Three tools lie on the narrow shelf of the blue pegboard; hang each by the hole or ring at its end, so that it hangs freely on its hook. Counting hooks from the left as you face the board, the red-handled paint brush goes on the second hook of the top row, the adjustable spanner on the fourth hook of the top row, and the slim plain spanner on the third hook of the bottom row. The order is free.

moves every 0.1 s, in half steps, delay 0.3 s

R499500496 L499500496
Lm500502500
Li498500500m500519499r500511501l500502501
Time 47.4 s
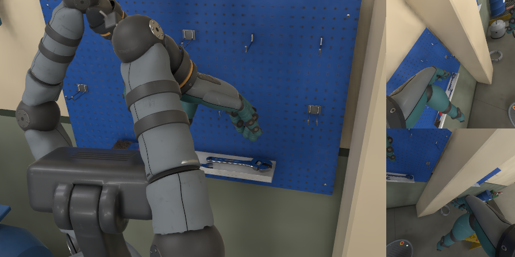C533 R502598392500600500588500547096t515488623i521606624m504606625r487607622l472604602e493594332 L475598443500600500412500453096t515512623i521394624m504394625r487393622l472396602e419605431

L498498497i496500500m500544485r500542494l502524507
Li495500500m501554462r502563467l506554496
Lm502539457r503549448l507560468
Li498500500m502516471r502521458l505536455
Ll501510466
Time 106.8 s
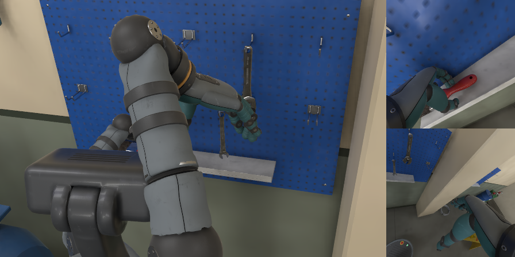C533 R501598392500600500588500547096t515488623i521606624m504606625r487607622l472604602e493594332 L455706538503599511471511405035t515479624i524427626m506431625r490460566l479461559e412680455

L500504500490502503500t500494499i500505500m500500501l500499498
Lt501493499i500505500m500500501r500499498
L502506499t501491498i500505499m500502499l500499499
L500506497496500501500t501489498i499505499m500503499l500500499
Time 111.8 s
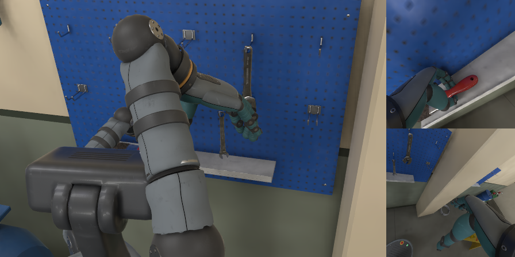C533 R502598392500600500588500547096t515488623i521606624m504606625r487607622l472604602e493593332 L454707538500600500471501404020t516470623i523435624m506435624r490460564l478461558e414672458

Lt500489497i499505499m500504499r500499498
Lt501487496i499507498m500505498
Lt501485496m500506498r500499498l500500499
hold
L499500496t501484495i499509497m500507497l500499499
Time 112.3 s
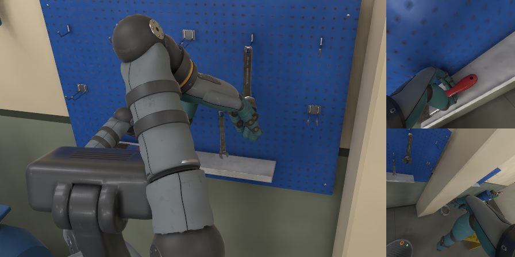C533 R502598392500600500588500547096t515488623i521606624m504606625r487607622l472604602e493593332 L454707538500600500471500404018t516470624i523436625m506437624r490459561l478460555e414672458

Lt501482494i499510497m500508497r500499499
hold
Lt501480493i499510497m499509497r500499499l501500499
Lt502479493i498511497r500500499
L499498496t502478492m499510496r500500498l500500498
hold
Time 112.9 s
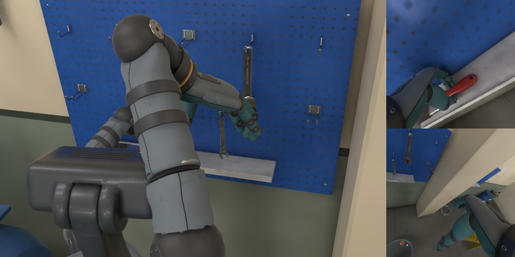C533 R502598392500600500588500547096t515488623i521606624m504606625r487607622l472604602e493593331 L454707538500600500471500404017t516469624i524437625m507437624r490458558l478459553e414672458

L498496494
hold
Lt502477492i499512496l500499500
hold
hold
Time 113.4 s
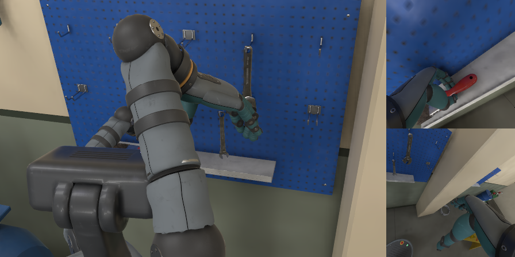C533 R502598392500600500588500547096t515488623i521606624m504606625r487607622l472604602e493593331 L454707538500600500471500404017t516469624i523437625m506437625r490458556l478459551e414672458

hold
hold
L498496497
L498494497
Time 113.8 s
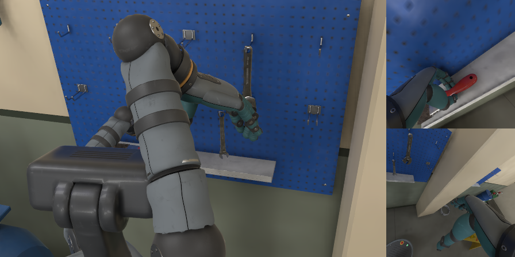C533 R502598392500600500588500547096t515488623i521606624m504606625r487607622l472604602e493593331 L454707538500600500471500404017t516469624i523437625m506437625r490457556l478458551e414672458

L498494494
L498494494
L498494494
L498492494
L498490494
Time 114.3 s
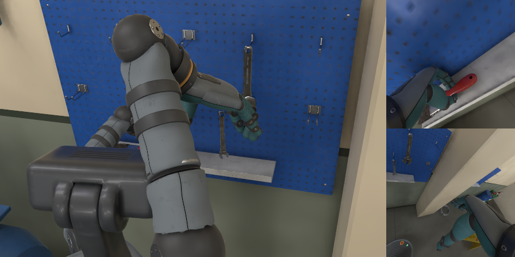C533 R502598392500600500588500547096t515488623i521606624m504606625r487607622l472604602e493593331 L454706538500600500471500404017t516469624i523437625m506437625r490457556l478458551e414672458

L498488494
L498486494
L499484491
L497480490
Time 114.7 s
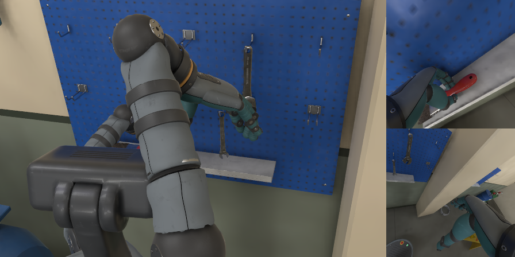C533 R502598392500600500588500547096t515488623i521606624m504606625r487607622l472604602e493593331 L454706538500600500471500404017t516469624i523437625m506437625r490457556l478458551e414672458

L496478488
L495474489
L496476491
L497478490
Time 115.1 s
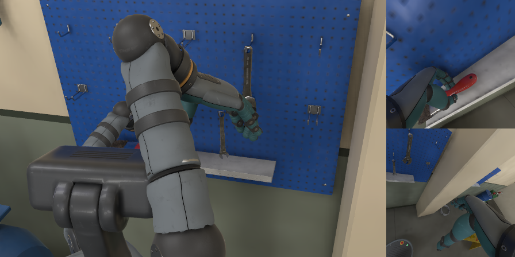C533 R502598392500600500588500547096t515488623i521606624m504606625r487607622l472604602e493593331 L454702537500600500471500404017t516469624i523437625m506437625r490457556l478458551e414671458

L497482490
hold
L498494494
hold
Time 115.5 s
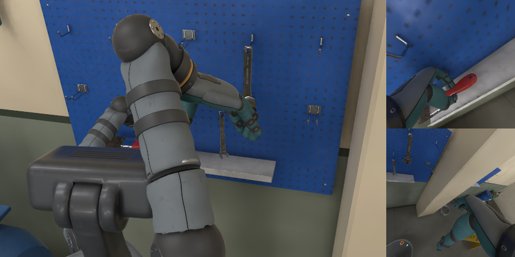C533 R502598392500600500588500547096t515488623i521606624m504606625r487607622l472604602e493593331 L453697536500600500471500404017t516469624i523437625m506437625r490457556l478458551e413670458

hold
hold
L493490493502498499500
L487478489502494499500
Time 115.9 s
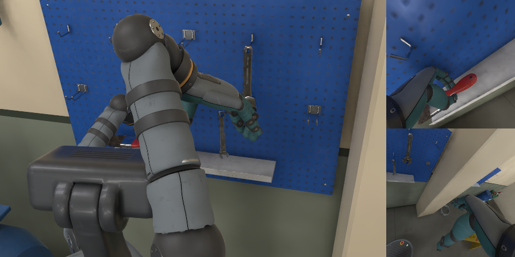C533 R502598392500600500588500547096t515488623i521606624m504606625r487607622l472604602e493593331 L453696536500600500471500404017t516469624i523437625m506437625r490457556l478458551e413670458

L482468486502492499500
L477460485502490496500
L473450483504488495500
L472438481504486495500
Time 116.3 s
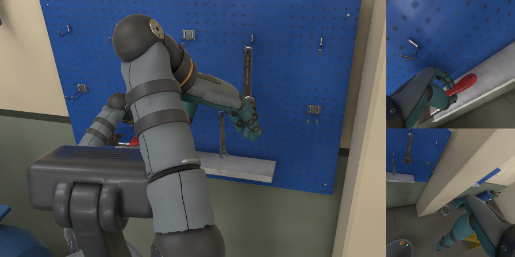C533 R502598392500600500588500547096t515488623i521606624m504606625r487607622l472604602e493593331 L451693535501600501473501404017t516469624i523437625m506437625r490457556l478458551e413671458

L468426479505484494500
L465414476507482493500
L465408476509480491500
L465404476509478491500
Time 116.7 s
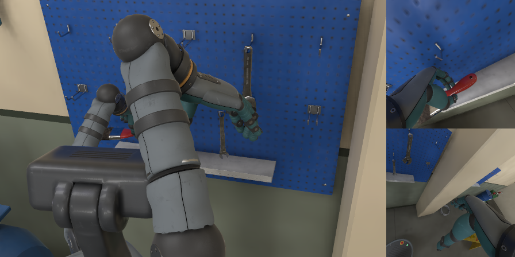C533 R502598392500600500588500547096t515488623i521606624m504606625r487607622l472604602e493593331 L446681532505600504483505402017t516469624i523437625m506437625r490457556l478458551e413672457

L466402477507478490500
L466402477507478490500
L468400479509478491500
L469400481510478493500
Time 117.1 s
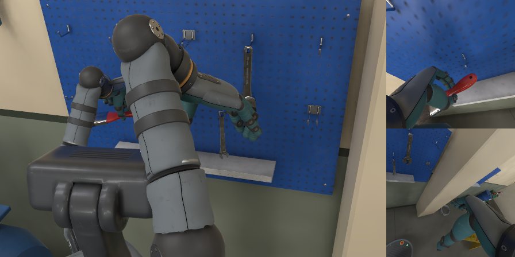C533 R502598392500600500588500547096t515488623i521606624m504606625r487607622l472604602e493593331 L438661528511599512500512401017t516469624i523437625m506437625r490457556l478458551e413667458

L470400482510476493500
L471402484511476492500
L472408488510474493500
L474414492508474494500e511430485
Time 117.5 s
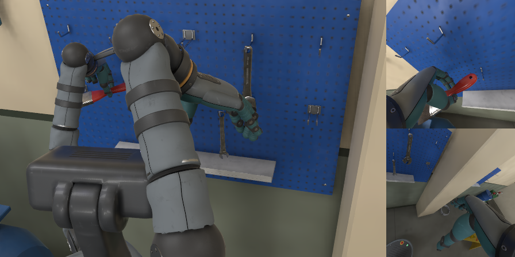C533 R502598392500600500588500547096t515488623i521606624m504606625r487607622l472604602e493593331 L431639524515597521518518403017t516469624i523437625m506437625r490457556l478458551e412654458

L479426495508476494500e518440487
L484436502508476497500
L486450505506478498500
L489462505504480499500
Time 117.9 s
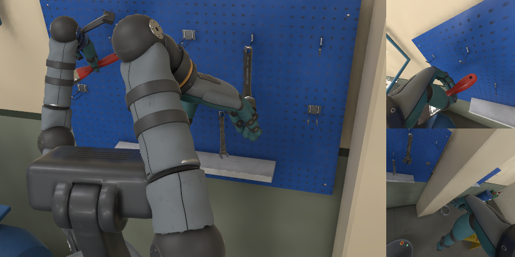C533 R502598392500600500588500547096t515488623i521606624m504606625r487607622l472604602e493593331 L425619523516594530538523410017t516469624i523437625m506437625r490457556l478458551e413638455

L492474506503484500500
L495484504501490502500t502478492i498513495m499511495r499499499
L497492500501494502500
L498496497
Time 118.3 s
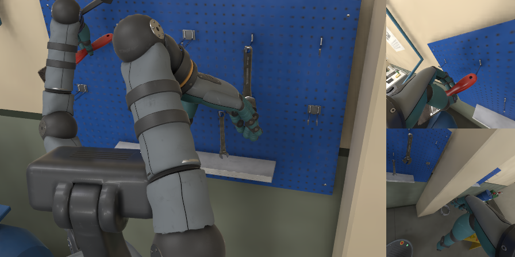C533 R502598392500600500588500547096t515488623i521606624m504606625r487607622l472604602e493593331 L423609525512593536552525418017t516469624i523437625m506437625r490457556l478458551e418627452

hold
hold
hold
L502506496500498500500
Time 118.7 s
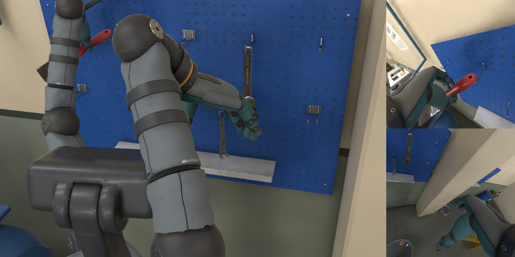C533 R502598392500600500588500547096t515488623i521606624m504606625r487607622l472604602e493593331 L422607526509593536555526420017t516469624i523437625m506438625r490457556l478458551e420623451

L505512496
L503510498
L502508499
L500512500
L501518502
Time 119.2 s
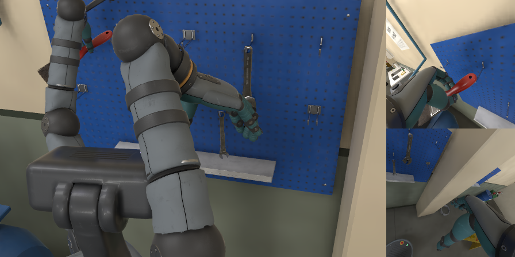C533 R502598392500600500588500547096t515488623i521606624m504606625r487607622l472604602e493593331 L423609526509593537556526421017t516469624i523437625m506438625r489457556l478458551e420625452

L500512500499500498500
hold
hold
hold
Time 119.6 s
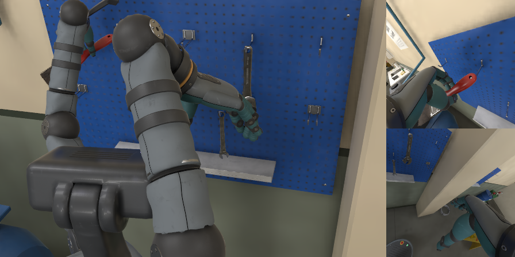C533 R502598392500600500588500547096t515488623i521606624m504606625r487607622l472604602e493593331 L423612527509593536556526421017t516469624i523437625m506438625r489457556l478458551e419628453

L501504494503496498500
L503510493510490493500
L504514492515488489500
L504516492516490488500t501478492i499513496
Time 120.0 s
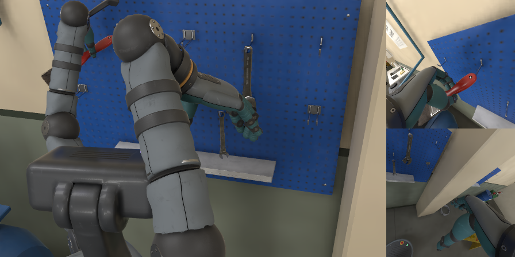C533 R502598392500600500588500547096t515488623i521606624m504606625r487607622l472604602e493593331 L424612527510593536556525421017t516469624i523437625m506438625r489457556l478458551e419628453

L504516495518492487500
L505516496521492488500
L505516496521492488500
L505516496519492486500
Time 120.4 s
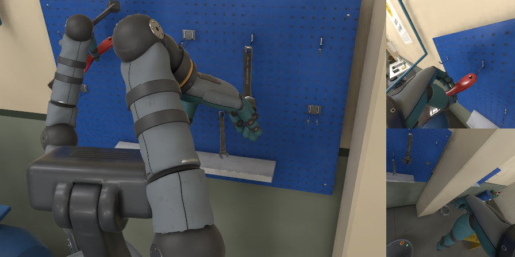C533 R502598392500600500588500547096t515488623i521606624m504606625r487607622l472604602e493593331 L425616527513587548564529429017t516469624i523437625m506438625r489457556l478458551e415636456

L504514499519494486500
L504514499522494486500
L504514499521494485500
L506514501519494486500
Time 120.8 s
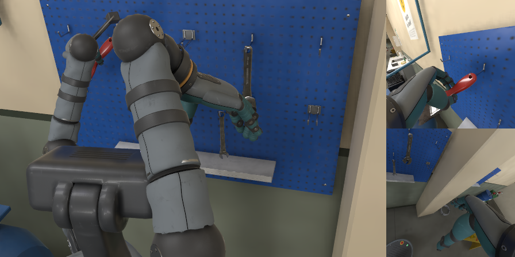C533 R502598392500600500588500547096t515488623i521606624m504606625r487607622l472604602e493593331 L426619528518578560571533437017t516469624i523437625m506438625r489457556l478458551e413648458

L506512501519494486500
L506512501519496486500
L507512503519496486500
L506512505521496485500
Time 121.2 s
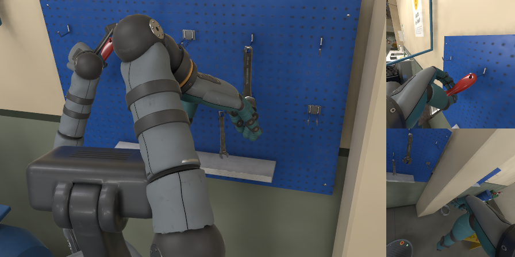C533 R502598392500600500588500547096t515488623i521606624m504606625r487607622l472604602e493593331 L428622530523563575578534448017t516469624i523437625m506438625r489457556l478458551e412658459

L506510505521496485500
L508510504520498483500
L508508504520498483500
L506508505520496483500e496530491
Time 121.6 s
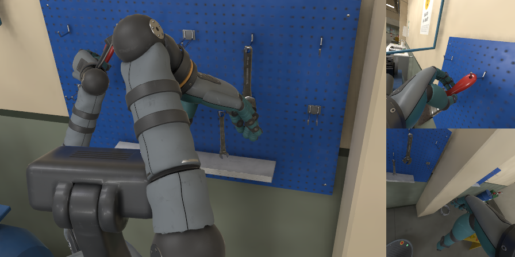C533 R502598392500600500588500547096t515488623i521606624m504606625r487607622l472604602e493593331 L430624532526547584584533456017t516469624i523437625m506437625r489457556l478458551e413668458

L507508507520496483500
L509508509517498483500
L511508512516500481500
L512506513516500481500
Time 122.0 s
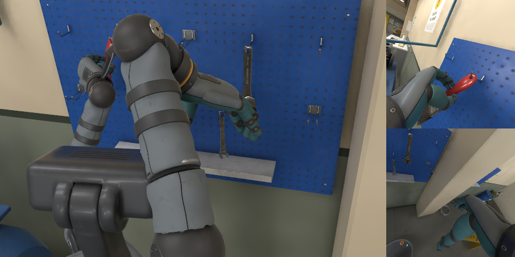C533 R502598392500600500588500547096t515488623i521606624m504606625r487607622l472604602e493593331 L432626534529530591589528463017t515469624i523437625m506437625r489457556l478458551e413675457

L513504515512498479500
L513504515508500480500
L512502513504500482500
L510502510502500486500
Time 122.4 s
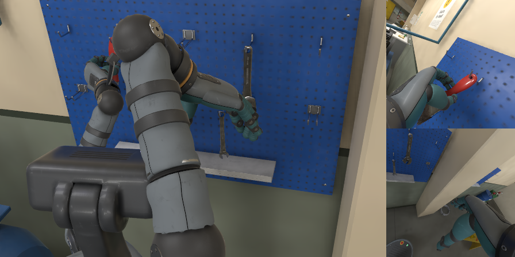C533 R502598392500600500588500547096t515488623i521606624m504606625r487607622l472604602e493593331 L435627538531514594592519467017t515469624i523437625m506437625r489457556l478458551e414679456

L505498504501500492500
L502498499
L499498496
hold
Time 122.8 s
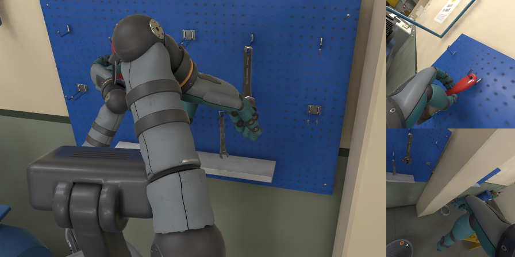C533 R502598392500600500588500547096t515488623i521606624m504606625r487607622l472604602e493593331 L437628542532507594594509467017t515469624i523437625m506437625r489457556l478458551e415678457

Lt500484495i499510497m500508497
Lt500494499i500503499m500503499
Lt500501500i500499500m500499500
Li500498500
Lt500501500i500498500m500498500
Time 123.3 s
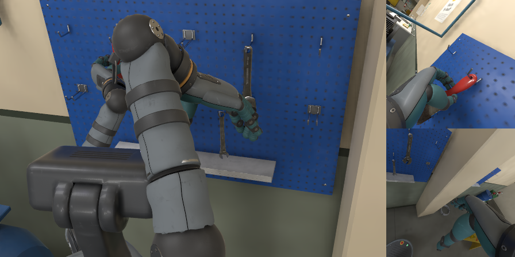C533 R502598392500600500588500547096t515488623i521606624m504606625r487607622l472604602e493593331 L438628542532507594594508467017t515469624i523437625m506437625r489457556l478458551e415678457

Lt500501500i500498500m500498500
Lt500505500i500496500m500495500r500501501l500501501
Li500496500m500495500r500501502l501502504
Lr500502506l501501503
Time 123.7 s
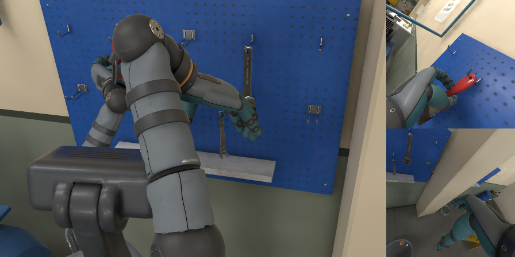C533 R502598392500600500588500547096t515488623i521606624m504606625r487607622l472604602e493593331 L438628542532507594594508467021t515471624i523434625m506436625r489457556l478458551e415678457

Lr500501504l501501505
L498498494t500502500i500498500m500498500r501503504l500500503
L495498484r501502504
L491496470t500503500i500497500m500497500r500501503l500500502
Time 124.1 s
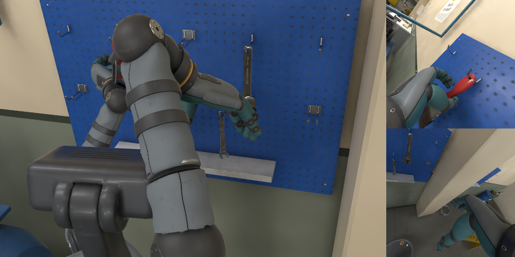C533 R502598392500600500588500547096t515488623i521606624m504606625r487607622l472604602e493593331 L438628542532507594594508467031t515476624i523430625m506430625r490458559l478459554e415678457

L483496453t500505500i500496500m500495500r500499503l501501503
L477494438t500503500i500497500m500497500
L474494427t500506500i500495500m500495500e495528486
L473494421e495526486
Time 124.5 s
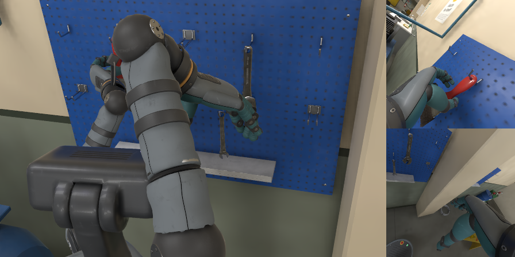C533 R502598392500600500588500547096t515488623i521606624m504606625r487607622l472604602e493593331 L437628539532507594594508467035t515478624i523428625m506428625r490461564l478460557e415680456

L474496427e499524488
L479498436e500518490
L486500453
L491500470
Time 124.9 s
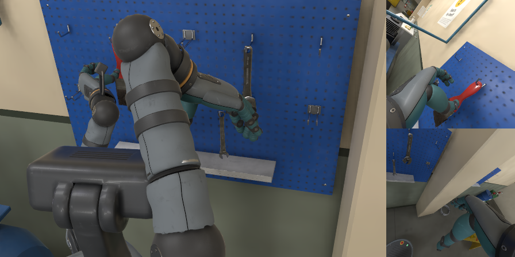C533 R502598392500600500588500547096t515488623i521606624m504606625r487607622l472604602e493593331 L432627524532507594594508467047t515484624i523422625m506422625r491460566l479461560e415686454

L494498485
hold
hold
hold
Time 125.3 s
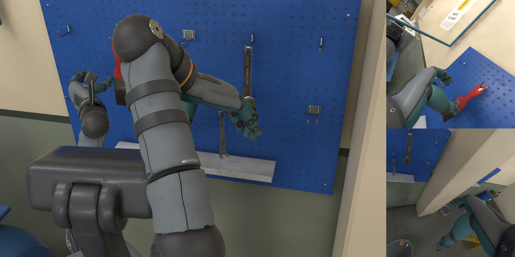C533 R502598392500600500588500547096t515488623i521606624m504606625r487607622l472604602e493593331 L428627514532507594594508467049t514485624i523422625m506422625r491460566l479461560e415689452

hold
hold
hold
hold
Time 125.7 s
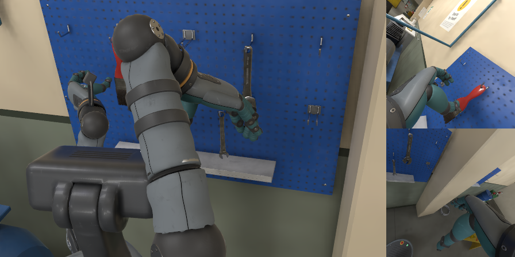C533 R502598392500600500588500547096t515488623i521606624m504606625r487607622l472604602e493593331 L428627513532507594594508467049t514485624i523422625m506422625r491460566l479461560e415689452

hold
hold
hold
hold
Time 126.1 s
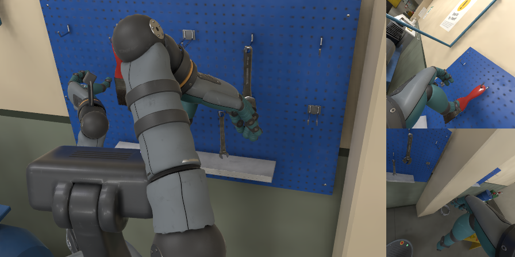C533 R502598392500600500588500547096t515488623i521606624m504606625r487607622l472604602e493593331 L428627513532507594594508467049t514485624i523422625m506422625r491460566l479461560e415689452

hold
hold
hold
hold
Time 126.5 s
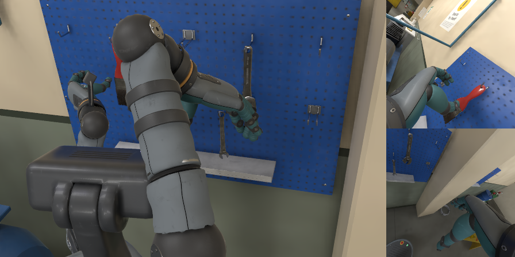C533 R502598392500600500588500547096t515488623i521606624m504606625r487607622l472604602e493593331 L428627513532507594594508467049t514485624i523422625m506422625r491460566l479461560e415689452

done
